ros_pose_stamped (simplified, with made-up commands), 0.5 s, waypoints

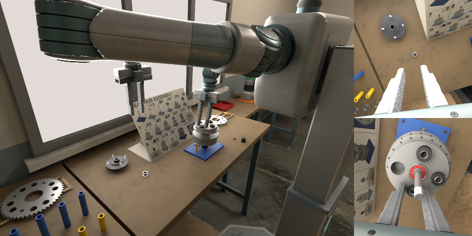R 385 88 159, -5 20 -98, -97 -25 0, 33. L 428 420 298, 0 0 -100, -1 -100 0, 32. Base. Camera -228 752 579, 71 -58 -40, -63 -78 1
right_pose: {position: {x: 0.3850, y: 0.0876, z: 0.1592}, orientation: {x: -0.787, y: 0.608, z: 0.083, w: 0.064}}
right_gripper: {position: 0.0329}
left_pose: {position: {x: 0.4282, y: 0.4200, z: 0.2982}, orientation: {x: 1.000, y: -0.004, z: 0.001, w: 0.001}}
left_gripper: {position: 0.0315}
base: {forward: 0.0000, left: 0.0000, turn_left: 0.000}

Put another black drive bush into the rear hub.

right_pose: {position: {x: 0.3846, y: 0.0839, z: 0.1964}, orientation: {x: -0.791, y: 0.603, z: 0.084, w: 0.062}}
right_gripper: {position: 0.0449}
left_pose: {position: {x: 0.4285, y: 0.4201, z: 0.2981}, orientation: {x: 1.000, y: -0.004, z: 0.001, w: 0.001}}
base: {forward: 0.0000, left: 0.0001, turn_left: 0.000}
